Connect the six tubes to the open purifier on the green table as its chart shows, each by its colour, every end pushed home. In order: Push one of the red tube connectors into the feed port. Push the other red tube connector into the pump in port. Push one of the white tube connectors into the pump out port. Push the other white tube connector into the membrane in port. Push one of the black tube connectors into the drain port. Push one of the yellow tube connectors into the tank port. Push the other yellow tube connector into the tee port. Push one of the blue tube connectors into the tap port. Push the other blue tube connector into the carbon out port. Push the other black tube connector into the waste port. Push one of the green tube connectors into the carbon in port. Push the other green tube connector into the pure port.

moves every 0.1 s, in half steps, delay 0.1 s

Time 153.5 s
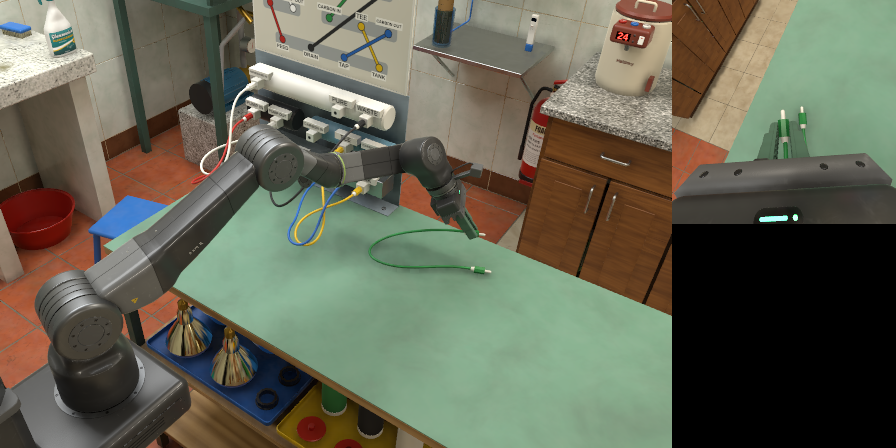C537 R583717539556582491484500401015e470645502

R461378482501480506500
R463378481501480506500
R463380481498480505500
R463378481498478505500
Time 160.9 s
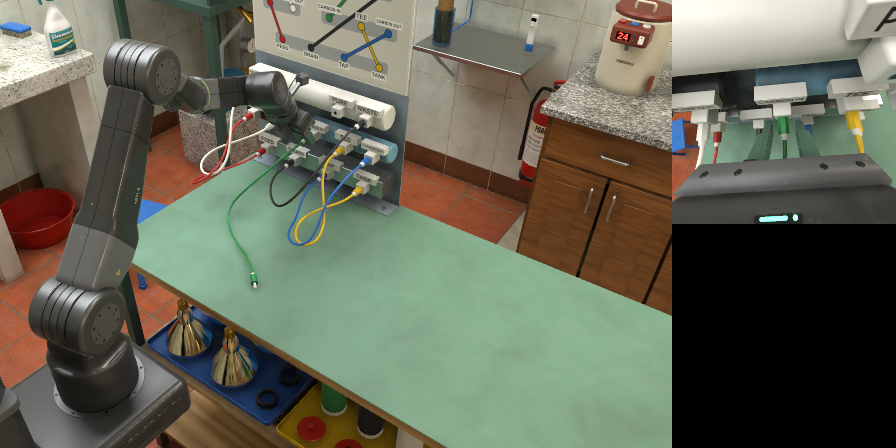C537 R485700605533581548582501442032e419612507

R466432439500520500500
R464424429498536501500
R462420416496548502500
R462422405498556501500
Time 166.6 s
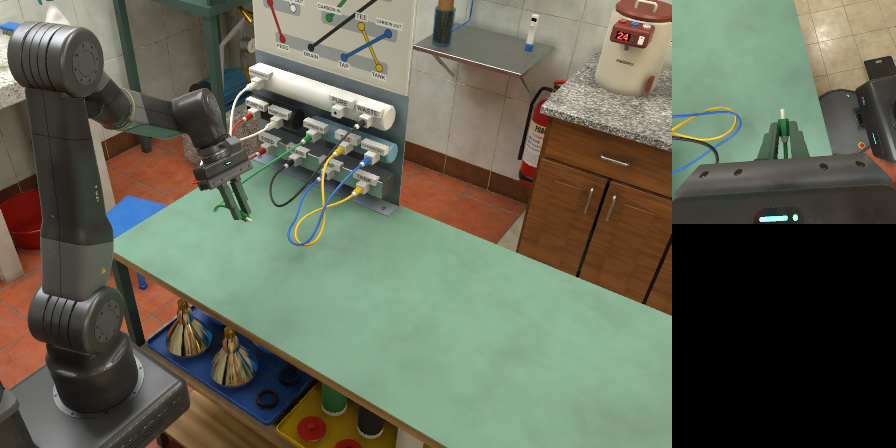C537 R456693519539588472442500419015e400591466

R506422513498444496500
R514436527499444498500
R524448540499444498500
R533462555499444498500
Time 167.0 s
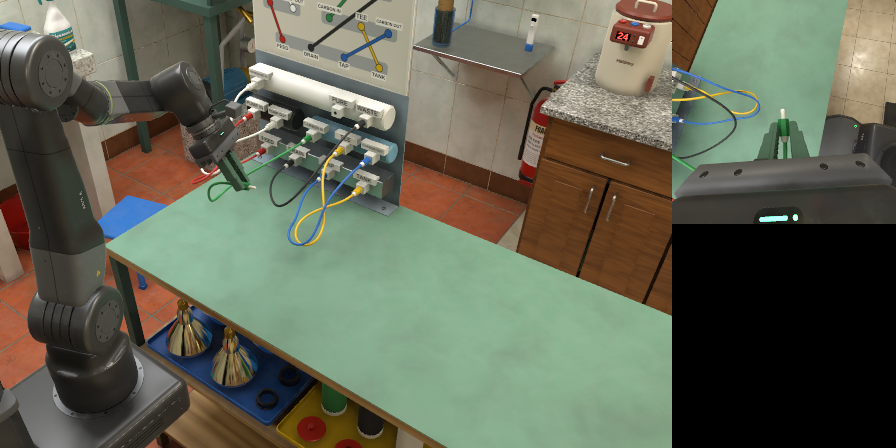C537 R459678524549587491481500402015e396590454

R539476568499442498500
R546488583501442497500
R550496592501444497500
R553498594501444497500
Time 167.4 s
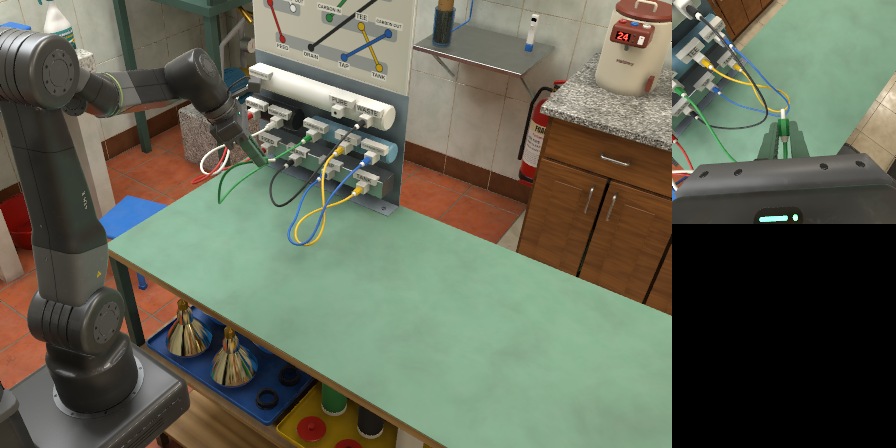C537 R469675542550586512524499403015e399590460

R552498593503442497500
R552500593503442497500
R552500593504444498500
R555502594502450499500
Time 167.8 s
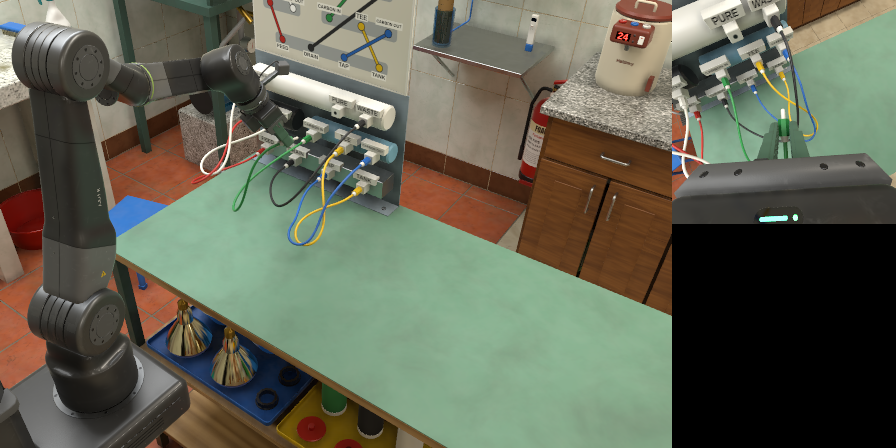C537 R481675562541585533563500422015e407594472

R557504593502456499500
R554508586502468499500
R548510573502480499500
R538510560502490499500
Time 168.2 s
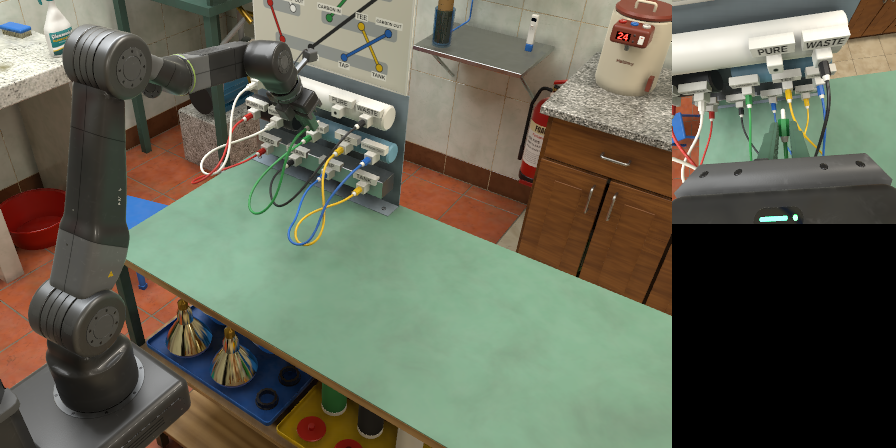C537 R493676581532584543581499441015e417601488

R531508545502496499500
R518504525
hold
hold
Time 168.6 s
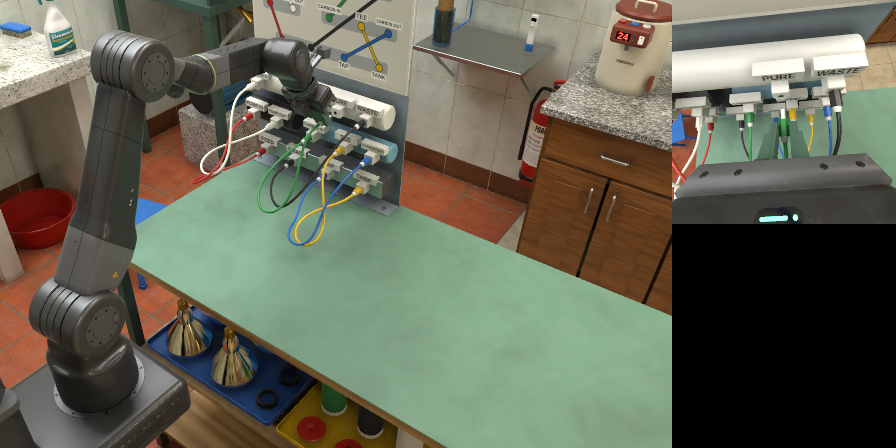C537 R497678588532584544582500442015e421605493

hold
hold
hold
R504498509497500503500
R510498517494498507500
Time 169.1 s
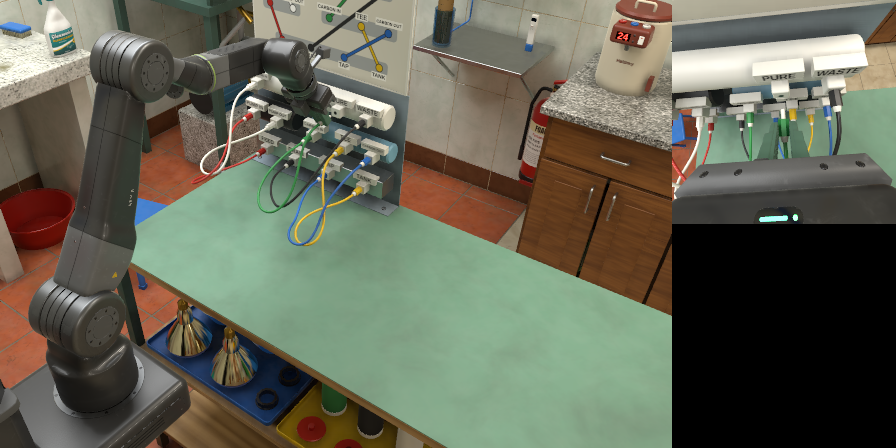C537 R497678588531584544582500442015e421604493

R512500517
R510500513
R507496510
R506498508
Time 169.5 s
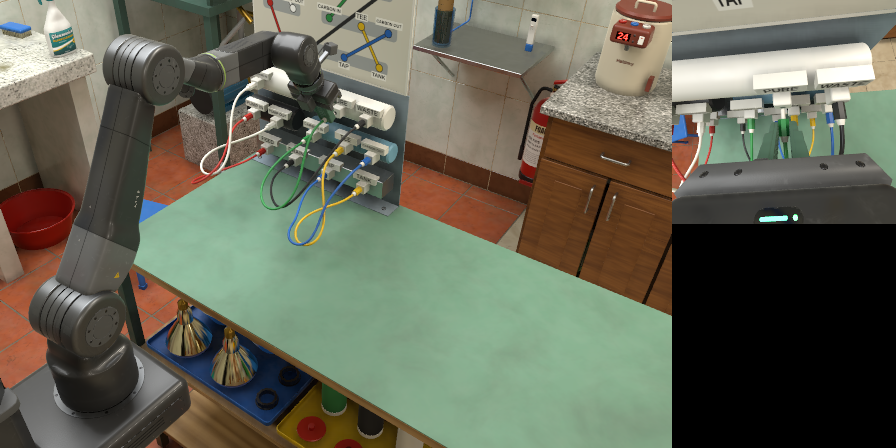C537 R500678592529586542582501443015e424608498

R509498509
R508498512
R511500515
R512502517
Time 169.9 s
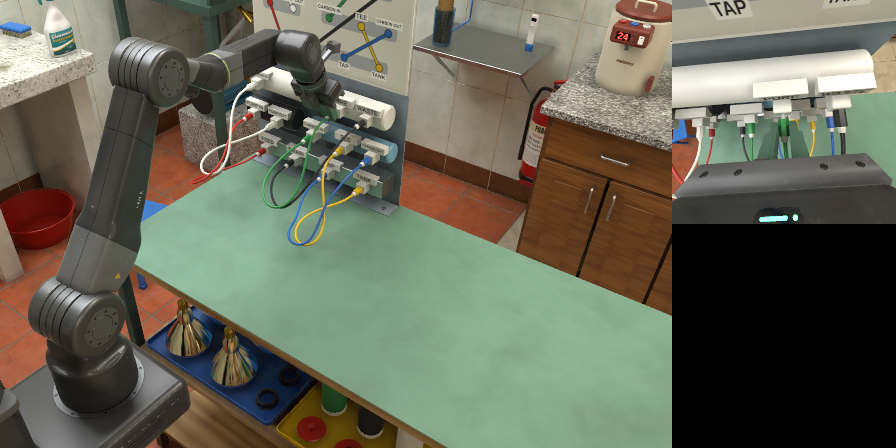C537 R501678594528587541582501443015e426610501

R513502518503500497500
R513502520
R512502517
R512504517505500498500
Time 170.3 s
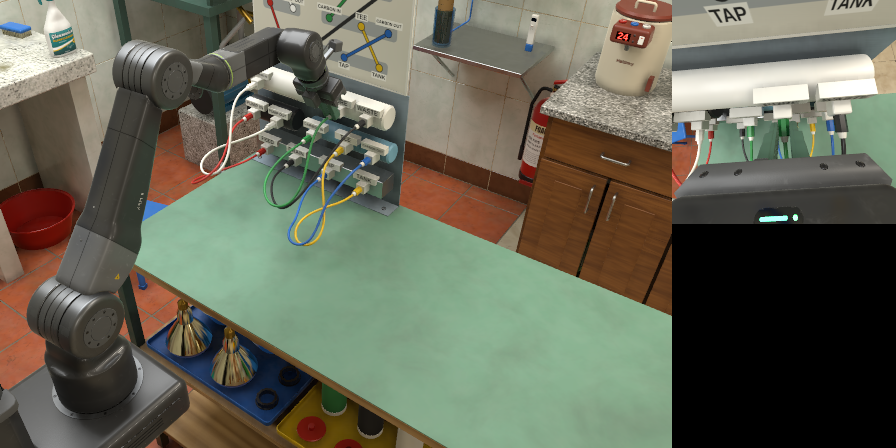C537 R502678595528587541582500443015e427612502

hold
hold
R505500506
R499498498504500498517
R497498497
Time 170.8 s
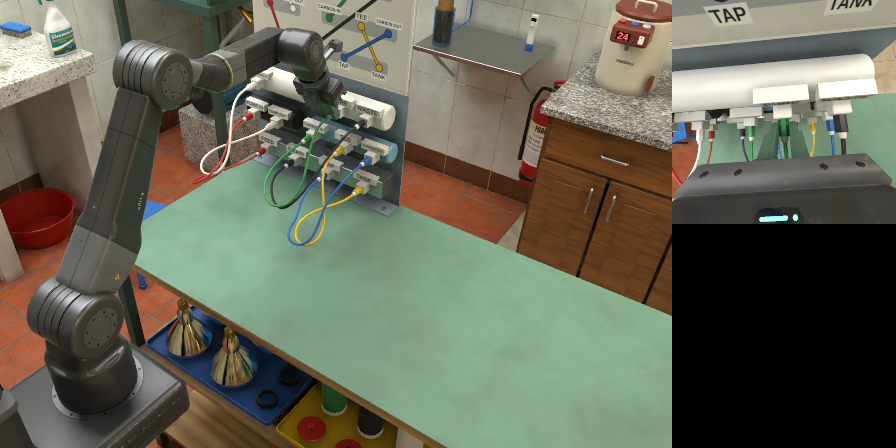C537 R502678595528587541582500443015e427612502

hold
hold
hold
hold
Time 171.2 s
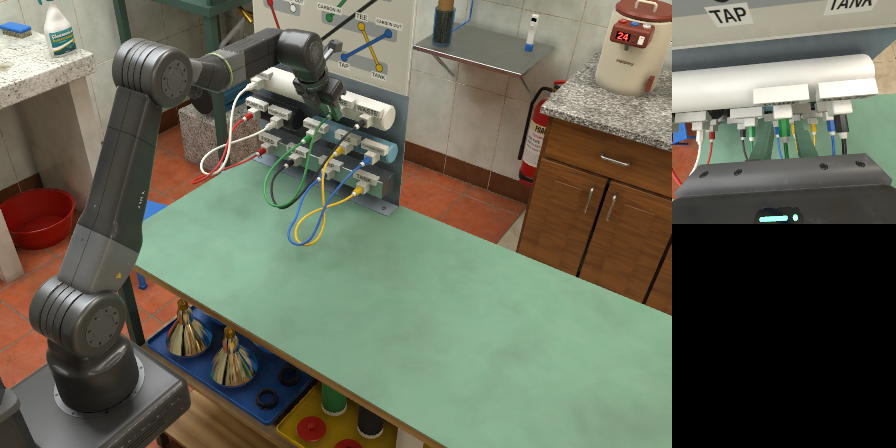C537 R502678596529586542582501443032e426611501

R498494495
R490476483
R479456468
R469442455
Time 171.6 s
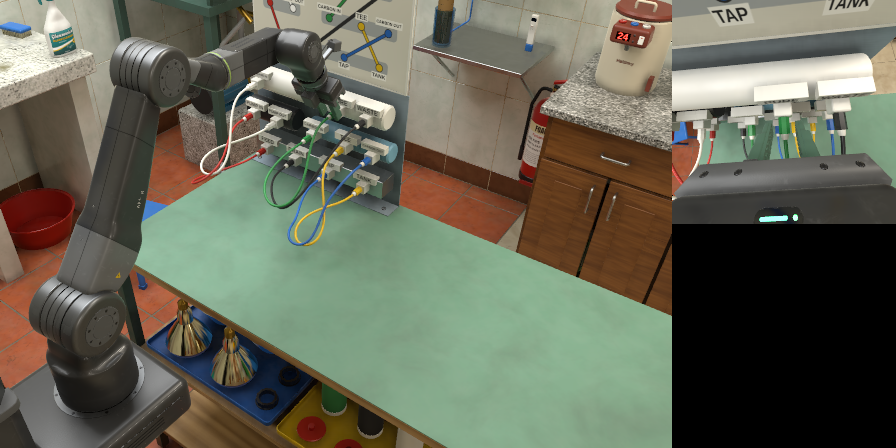C537 R501674593529586542582501443032e424607497

R464438448
R457432438499500498500
R452428432501500497500
R453432434
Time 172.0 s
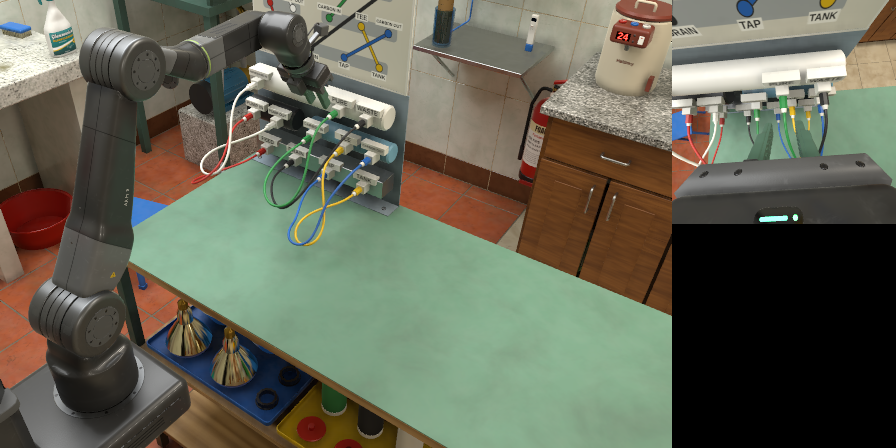C537 R492660581530586542582500443032e415598482

R459442442
R470456457500500500500
R479468468
R490482483
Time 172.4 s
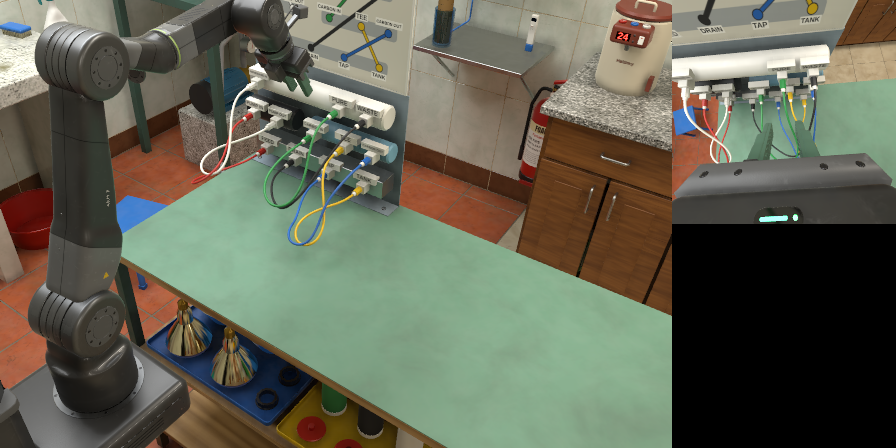C537 R484649570530585543582500443032e408594471

R497494493
hold
hold
hold
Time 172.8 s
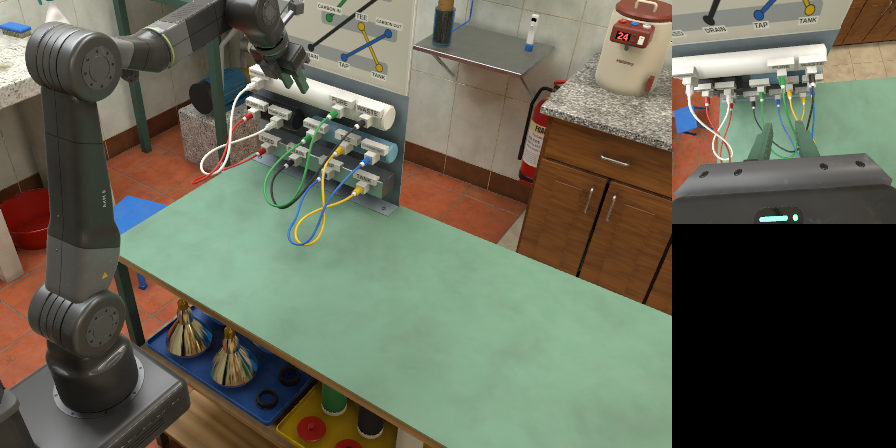C537 R483648568530585543582500443032e408593471

hold
hold
hold
hold
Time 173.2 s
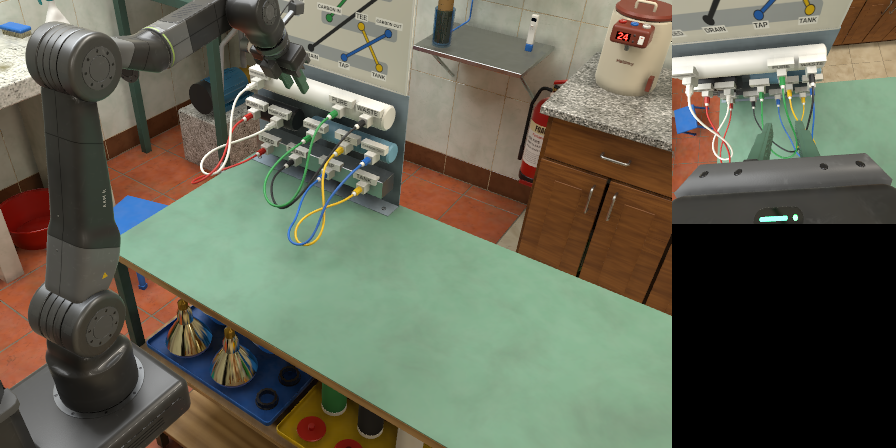C537 R483648568530585543582500443032e408593471

hold
hold
hold
hold
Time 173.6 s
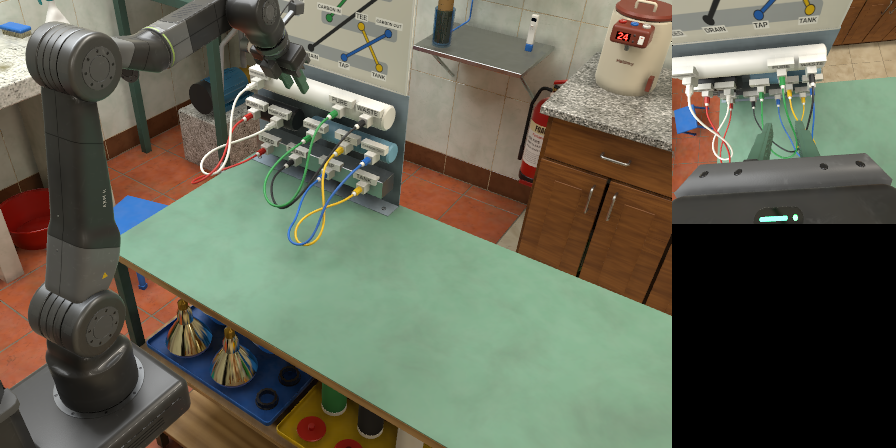C537 R483648568530585543582500443032e408593471

done
